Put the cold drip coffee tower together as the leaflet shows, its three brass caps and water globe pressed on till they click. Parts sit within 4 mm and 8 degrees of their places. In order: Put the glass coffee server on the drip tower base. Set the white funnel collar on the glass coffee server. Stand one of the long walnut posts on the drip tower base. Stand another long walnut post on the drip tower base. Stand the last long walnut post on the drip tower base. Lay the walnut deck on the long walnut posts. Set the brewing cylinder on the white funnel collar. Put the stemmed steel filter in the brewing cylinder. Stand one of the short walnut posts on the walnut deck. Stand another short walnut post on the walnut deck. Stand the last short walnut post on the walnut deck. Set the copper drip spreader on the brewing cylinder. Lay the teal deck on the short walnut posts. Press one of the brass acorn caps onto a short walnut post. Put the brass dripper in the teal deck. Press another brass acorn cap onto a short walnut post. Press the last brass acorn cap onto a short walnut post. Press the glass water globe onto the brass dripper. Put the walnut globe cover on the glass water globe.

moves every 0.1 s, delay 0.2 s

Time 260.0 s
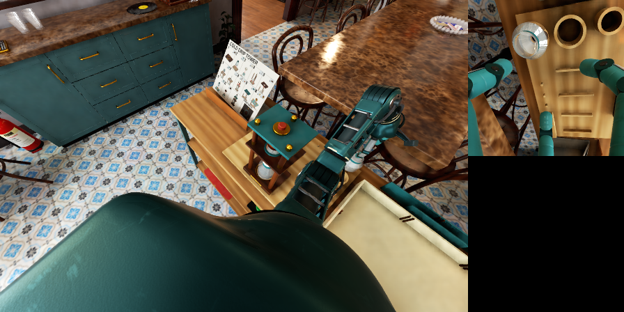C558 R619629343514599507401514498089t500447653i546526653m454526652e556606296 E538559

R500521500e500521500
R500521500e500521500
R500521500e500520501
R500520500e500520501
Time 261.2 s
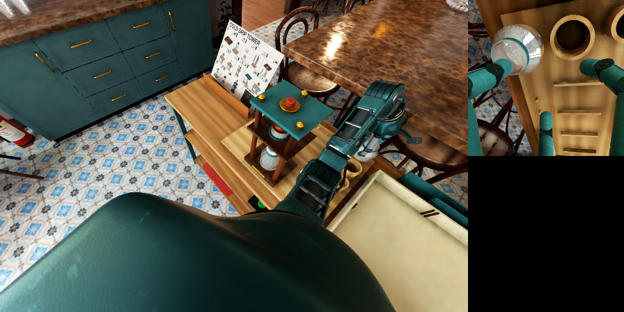C558 R619626343514599507401514498089t500447653i546526653m454526652e556606296 E538559

hold
R503497500501504500500
R506494501502509499500
R510494502504513498500
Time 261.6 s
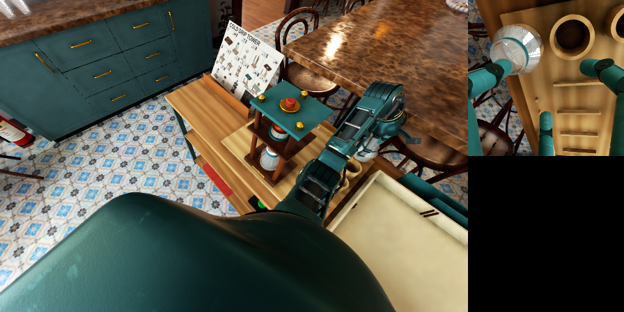C558 R619627343514599507401514499089t500447653i546526653m454526652e556606296 E538559

R511498503505515498500
R512500502506517498500
R512502502506518498500
R512502503507519498500
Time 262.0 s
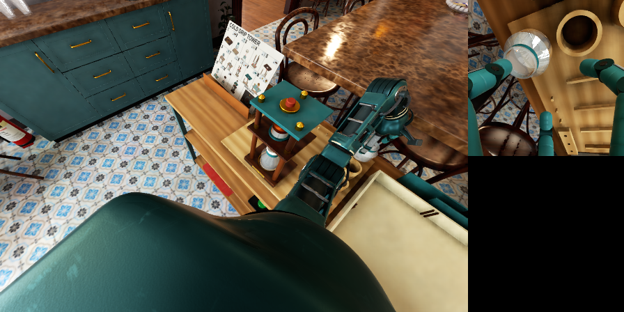C558 R623625344517598510403515519089t500447653i546526653m454526652e558603298 E538559

R512503503507519498500
R511503503506517498500
R510504502505516498500
R509503502504514498500
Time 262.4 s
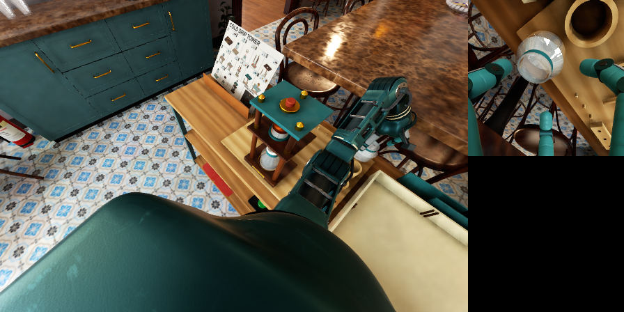C558 R629626345523596514412514545089t500447653i546526653m454526652e559599299 E538559

R508503502504512499500
R507503502503509499500
R507502501503508499500
R506502501502506499500
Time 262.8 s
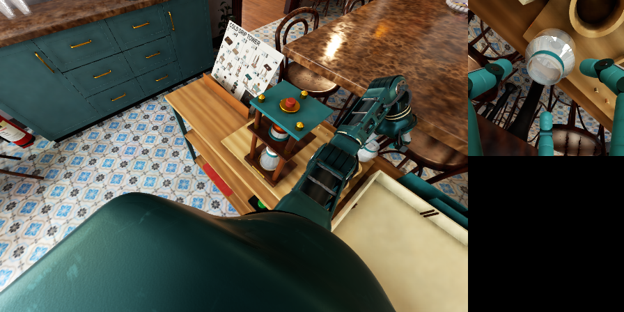C558 R632627346528595515423513562089t500447653i546526653m454526652e560594301 E538559

R506502501502505499500
R503502501501503500500
R501500501
hold
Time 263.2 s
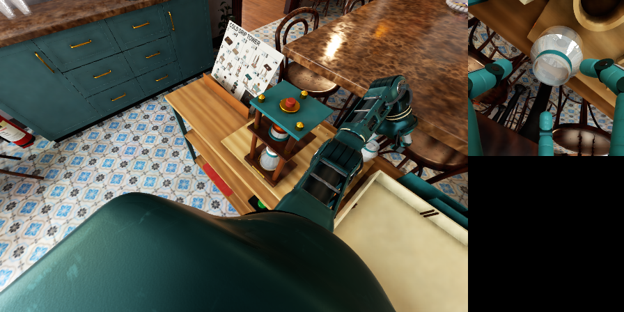C558 R635628347530594515428512569089t500447653i546526653m454526652e562590302 E538559

hold
R500510501
R501520501500499500500
R501526501
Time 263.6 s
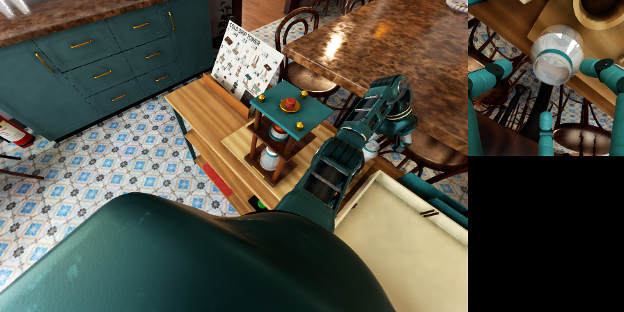C558 R635628347530594515429511569089t500447653i546526653m454526652e562589302 E538559

R501525500
R500525499
R499524499
R500522500
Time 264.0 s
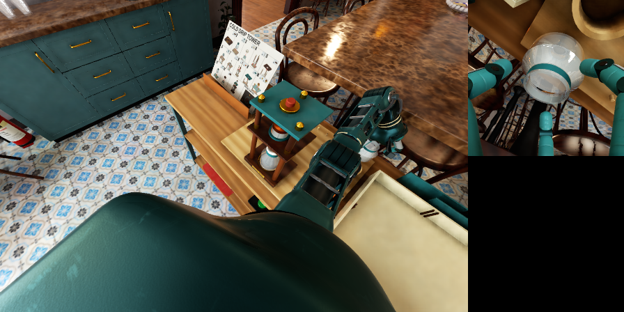C558 R635639347530594515428511568089t500447653i546527653m454526652e561591302 E538559

R500518501
R500510501
R500503500
hold
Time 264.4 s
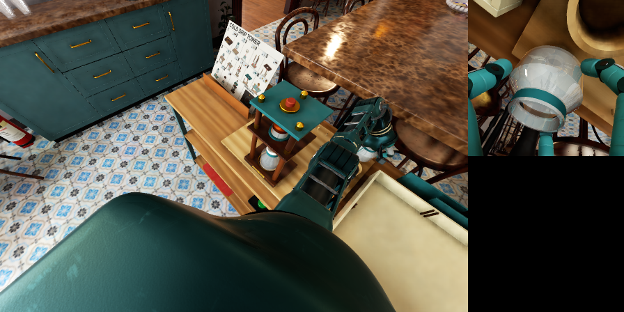C558 R635647347529594515428511568089t500447653i546527653m454526652e561593301 E538559

Rt500503500m502499500
Rt500508500m507496500
Rt500503500i496498500m504498500
Rt500511498i482490497m515491497
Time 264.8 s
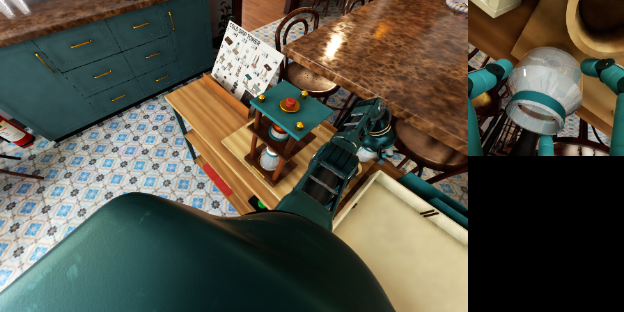C558 R635647347530594516428511568087t500449653i546527653m455526653e561593301 E538559

Rt500523494i467481491m529483491
Rt500531491i460477485m538478485
hold
Rt500529492m536479486
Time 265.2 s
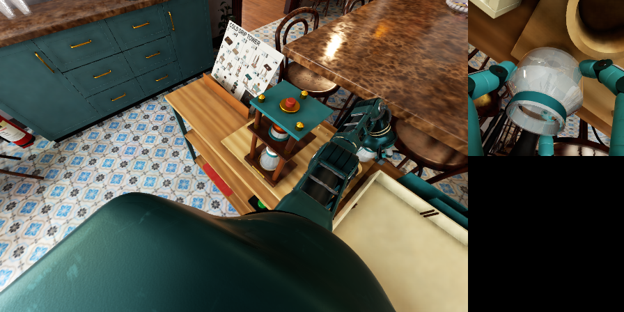C558 R635647347530594515428511568080t500453652i544525652m459524652e561593301 E538559

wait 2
R500488500
R499476501500499500500
R495468501500496500500
R489466500500492500500
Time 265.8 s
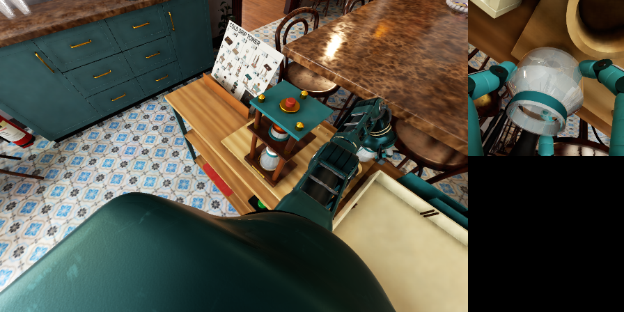C558 R635646347530594515428511568079t500453652i544525652m459523652e561593301 E538559

R483466500500487500500
R480466500500483500500
R480468500500481500500
R482468500500480500500
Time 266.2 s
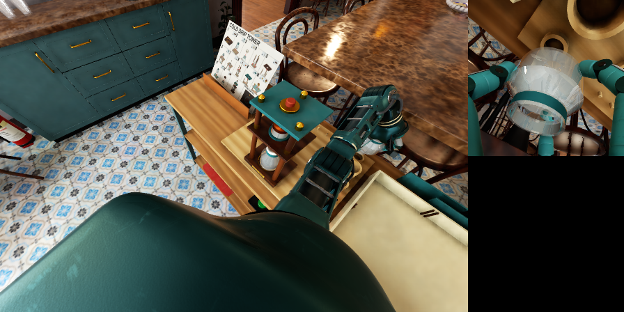C558 R631632347528594519421511560079t500453652i544525652m459523652e559598300 E538559

R483470500499480500500
R485469501499481500500
R486469501500481500500
R486467501500481500500
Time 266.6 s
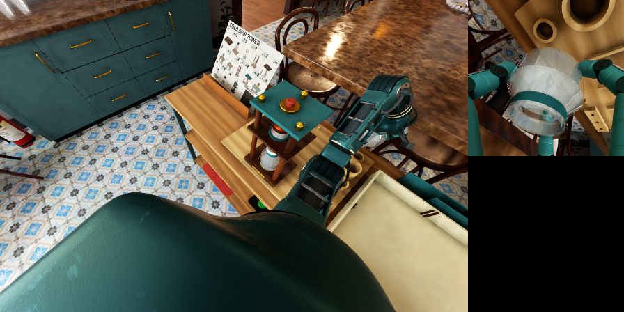C558 R623619348522594525407512536079t500453652i544525652m459523652e557603298 E538559

R486467500500482501500
R487467500500484501500
R488473500500488500500
R490481500500491500500
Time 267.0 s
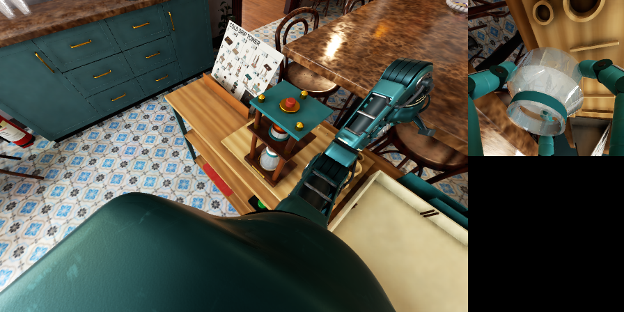C558 R617606348514594530401512510079t500453652i544525652m459523652e559600298 E538559

R494490500
R498496500
hold
hold
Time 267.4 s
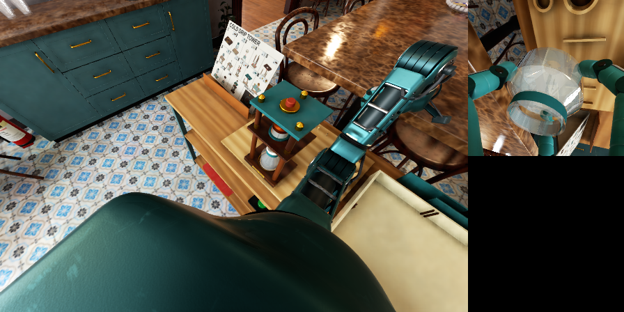C558 R613598348510594531401512496079t500453652i544525652m459523652e561596299 E538559

B499500496
B495500486
B489500470
R501499497 B483501454
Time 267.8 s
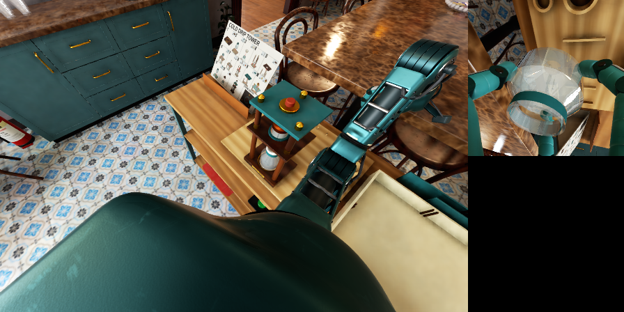C558 R613598348510594531401512496079t500453652i544525652m459523652e561596299 E538559

B479501441
R501498496 B476501433
B474502428
B473502425
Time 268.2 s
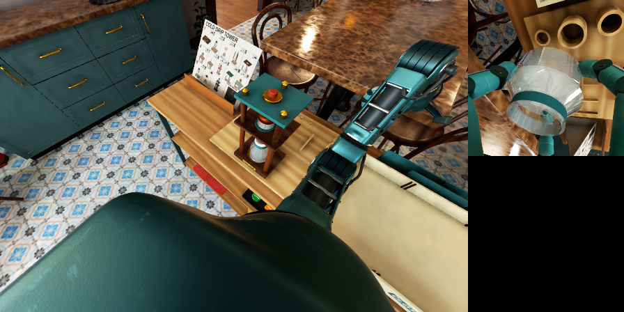C558 R613598348510594531401512496079t500453652i544525652m459523652e560596302 E538559

B474502428
B476502435
B479501444
B484501456
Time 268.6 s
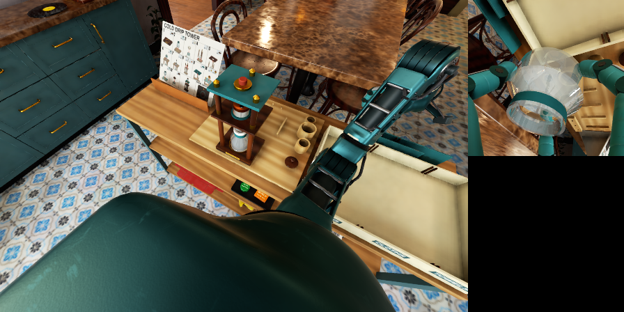C558 R613598348510594531401512496079t500453652i544525652m459523652e560596302 E538559

R499500502 B490501471
B495500487
R499501503 B495500506
B490500524
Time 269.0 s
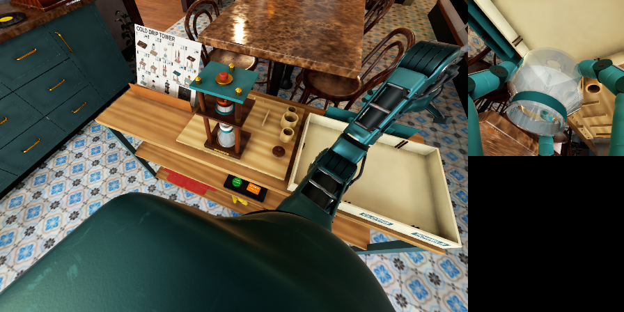C558 R613597348510594532401512496079t500453652i544525652m459523652e561596300 E538559

R497499501 B482500542
R496497499 B475499557
B471498568
R497498499 B469498571
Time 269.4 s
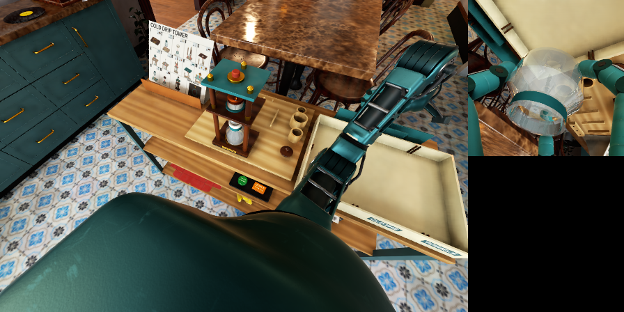C559 R612598348510595531401511496079t500453652i544525652m459523652e563596298 E538559

R500499500500499500500 B471498566
B474499558
R502500499500500500500 B480499545
B488500527
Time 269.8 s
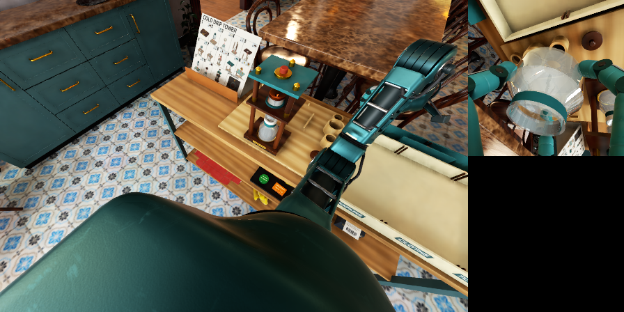C558 R613597349510594531401512496079t500453652i544525652m459523652e564596299 E538559

R502500500i462476485
R504501500i462476485
Ri462476485
Ri462476485
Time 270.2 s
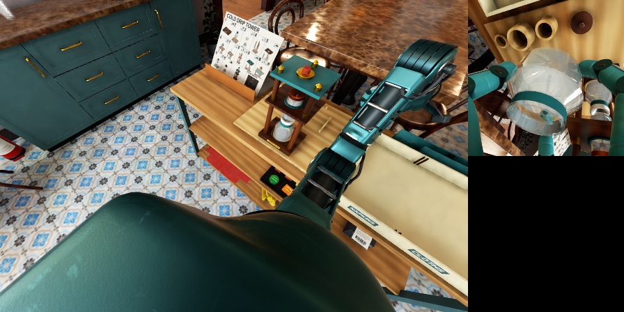C558 R613597348510594531401512496079t500453652i544525652m459523652e561596299 E538559

R498498499i462476485
Ri462476485
Ri462476485
Ri462476485
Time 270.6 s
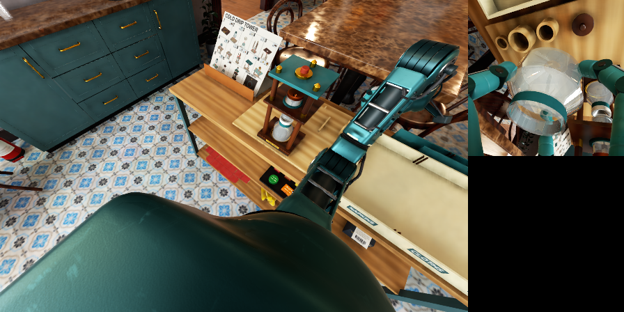C558 R613598348510594531401512496079t500453652i544525652m459523652e561596299 E538559

Ri462476485
Ri462476485
R499498500i462476485
R496491501500498500500i462476485
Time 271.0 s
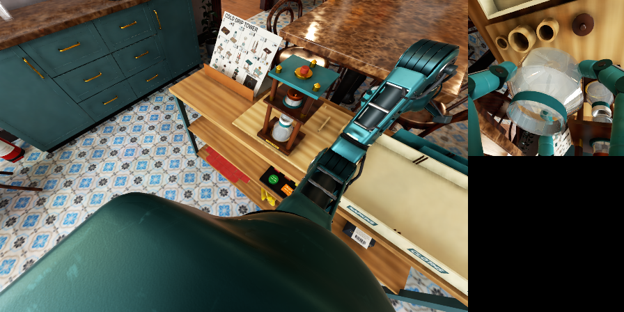C558 R613598348510594531401512496079t500453652i544525652m459523652e561596299 E538559

R492481503500495500500i462476485
R485470507500491500500i462476485
R478463510500487500500i462476485
R473461512500484500500i462476485
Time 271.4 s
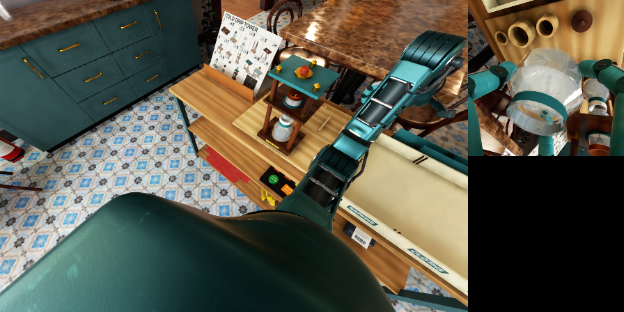C558 R611593349508594532401512491079t500453652i544525652m459523652e561594300 E538559

R471462513500482500500i462476485
R470464514500482500500i462476485
R471467514500481500500i462476485
R471470514500481501500i462476485
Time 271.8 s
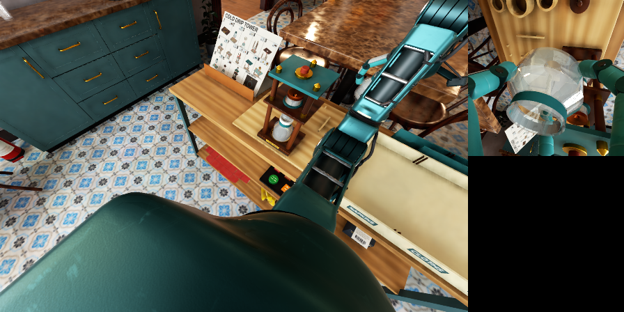C558 R599577354501595533406512469079t500453652i544525652m459523652e562584305 E538559

R471473513500481501500i462476485
R470474514500481500500i462476485
R469476514500481500500i462476485
R468478515500481500500i462476485
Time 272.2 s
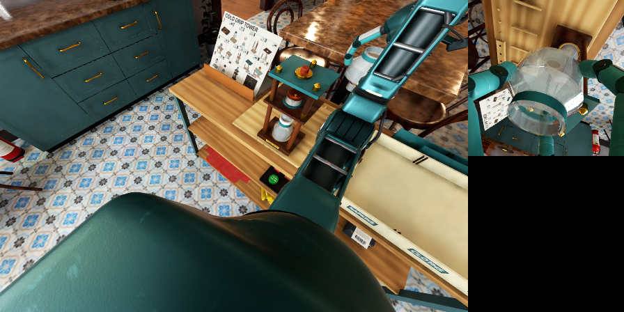C558 R587565360492595531418511444079t500453652i544525652m459523652e560573309 E538559

R467480516500481500500i462476485
R466482517500482501500i462476485
R464484517500482501500i462476485
R464490517501482500500i462476485
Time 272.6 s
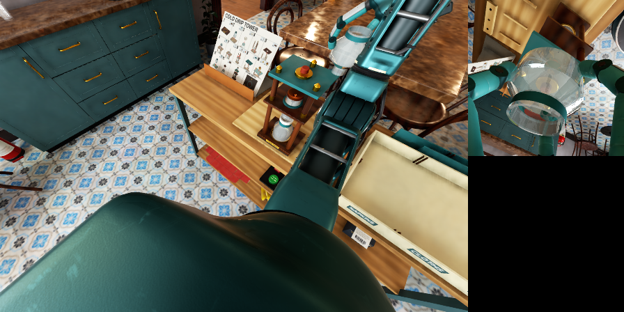C558 R573557367484595527436511424079t500453652i544525652m459523652e556564313 E538559

R465495516501484500500i462476485
R471503513500488501500i462476485
R480508509500492500500i462476485
R490509505500495500500i462476485
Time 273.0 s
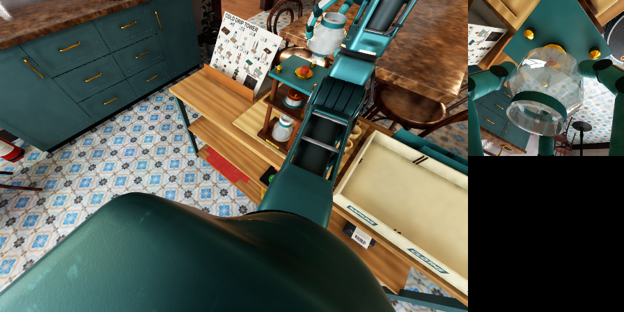C558 R558553373478595523456511411079t500453652i544525652m459523652e550559317 E538559

Ri462476485
Ri462476485
Ri462476485
Ri462476485
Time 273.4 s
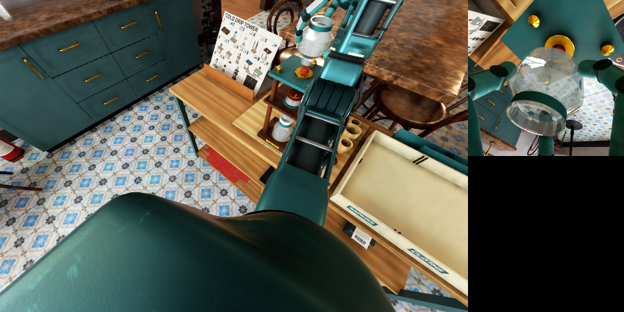C558 R554556375476595521462511408079t500453652i544525652m459523652e547561319 E538559

Ri462476485
R501501500i462476485
R501506500i462476485
R501509499i462476485
R501509499i462476485
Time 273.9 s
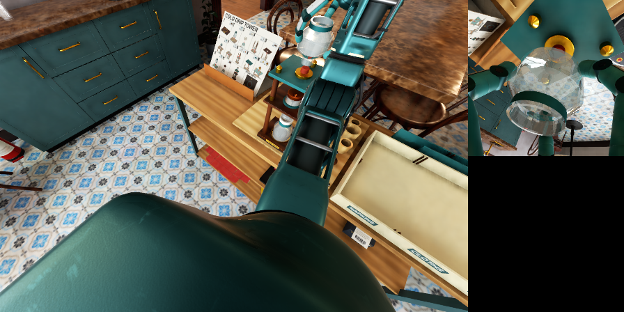C558 R555556375476595521462511408079t500453652i544525652m459523652e547561319 E538559

R501508500i462476485
R500507500i462476485
R500507500i462476485
R499507500i462476485
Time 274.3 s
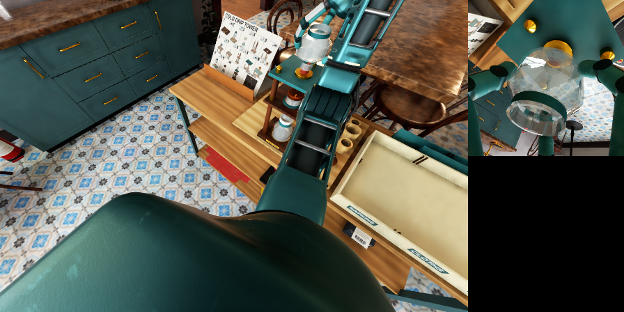C558 R555560375476595521462511408079t500453652i544525652m459523652e547565318 E538559

R500506500i462475485
Ri462475485
Ri462475485
Ri462475485
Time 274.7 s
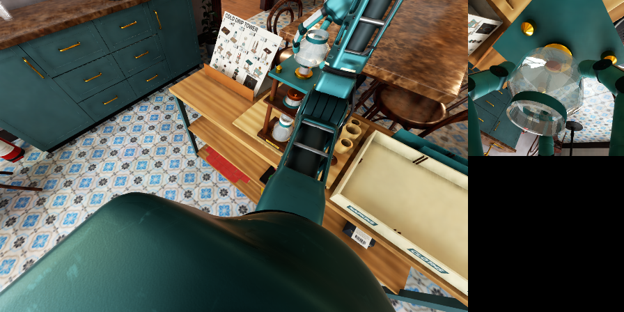C558 R555563375476595521462511408079t500453652i543525652m459523652e547568318 E538559

Ri462475485
R500501499i462475484m537478485
R500505499i461475484
R500509500t500530491i461475484
R500513500i462475484
R500515501i462475484
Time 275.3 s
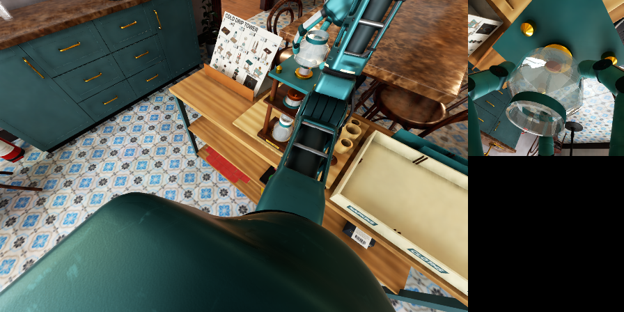C558 R555563375477595522462511408079t500453652i543525652m459523652e547568318 E538559

hold
R500512502
R500507502
R500502502
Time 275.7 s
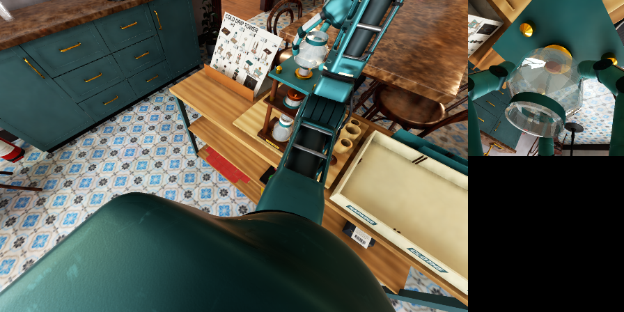C558 R555564376477595522462512408079t500453652i543525651m459523652e547570319 E538559

R500498502
R500496501
R500494500
R500494499
